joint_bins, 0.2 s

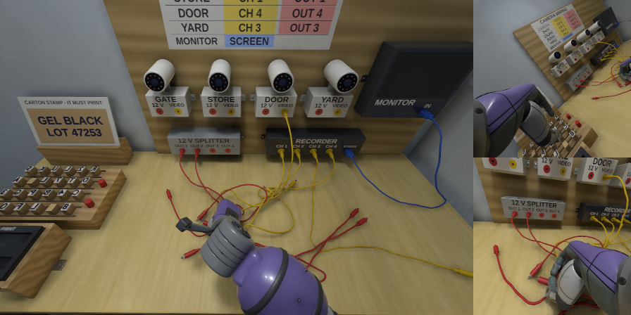R joints 42 8 -51 111 -16 -82 85, 459 65 13, 18 41 -89, 92 -40 0, 0, tips 18 38 106, 19 56 108, 6 43 74, -10 40 66. L joints -25 57 68 113 108 -55 -37, 381 460 222, 35 -14 -93, -86 35 -38, 17, tips 15 -24 124, 16 -69 125, 6 -43 74, -10 -40 66. Torso joints 407. Base. Head 0 43. Camera 178 0 513, 74 0 -68, 0 -100 0

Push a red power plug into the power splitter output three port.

128 128 128 128 128 128 128 1 128 127 128 128 128 128 128 128 128 128 128 128 128 128 128 128 128 128 128 45 128 128 128 128 128 128 128 128 128 128 128 128 128 128 128 128 128 128
